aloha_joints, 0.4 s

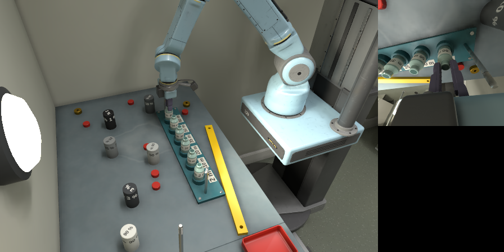R joints 21 36 4 121 -11 27 -21, 474 -130 88, 1 1 -100, 0 -100 -1, 17. Torso joints 502. Camera 710 698 736, -27 -71 -65, -94 35 0
[0.362, 0.620, 0.067, 2.109, -0.183, 0.468, -0.367, 0.23, 0.502]

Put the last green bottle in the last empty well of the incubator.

[0.362, 0.621, 0.067, 2.109, -0.183, 0.468, -0.367, 0.52, 0.502]
